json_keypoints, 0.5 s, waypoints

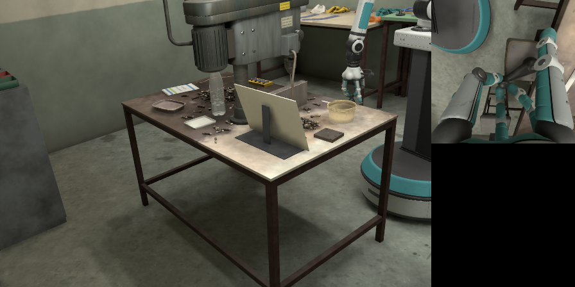R 438 -102 16, 0 0 -100, 78 -63 0, 17, tips 0 -15 144, 95 -31 143, 6 17 145, -15 9 145, -94 -31 143. Base. Camera 1908 1384 728, -37 -83 -42, -89 45 -9
{"arm": {"points": [438.2, -101.7, 135.6, 423.8, -90.3, 15.6, 452.9, -113.6, 15.6], "thumb": [0.0, -14.7, 143.9], "index": [95.5, -31.0, 142.9], "middle": [5.8, 16.8, 145.2], "ring": [-14.9, 9.2, 145.4], "little": [-93.9, -30.6, 142.9]}, "base": [0.0, 0.0, 0.000]}

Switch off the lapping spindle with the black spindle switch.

{"arm": {"points": [438.7, -101.3, 133.7, 422.2, -88.3, 13.6, 455.4, -114.6, 13.7], "thumb": [0.0, -16.4, 143.9], "index": [97.5, -32.4, 141.2], "middle": [7.4, 19.3, 145.3], "ring": [-16.6, 11.8, 145.6], "little": [-96.9, -31.6, 141.0]}, "base": [0.2, -0.1, 0.000]}
